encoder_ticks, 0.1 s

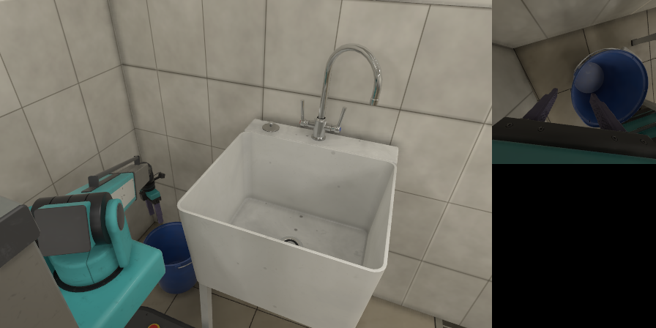R joints -32 62 312 -4 -68 58, 663 357 331, -5 -11 -99, -42 -90 12, 82. Torso joints 464. Camera -279 -530 1483, 76 33 -57, 40 -92 0
1687,2757,312,2001,1272,2713,82,464

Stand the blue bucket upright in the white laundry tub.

1687,2760,310,2001,1269,2713,82,449
